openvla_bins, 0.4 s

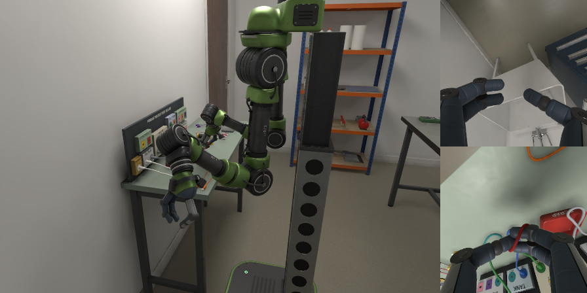R -73 -1 1585, -30 81 50, -66 21 -73, 0, tips 0 -3 128, 12 3 130, -12 3 130. L -118 216 783, -16 98 13, 69 20 -69, 27, tips 0 22 129, 12 -21 131, -12 -21 130. Base. Camera 1544, 0 -93 -37

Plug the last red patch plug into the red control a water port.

128 146 135 115 68 50 0 128 128 128 128 128 128 128 128 128 128 128 128 128 128 128 54 128 128 128 128 128 128 128 128 128 128 128 128
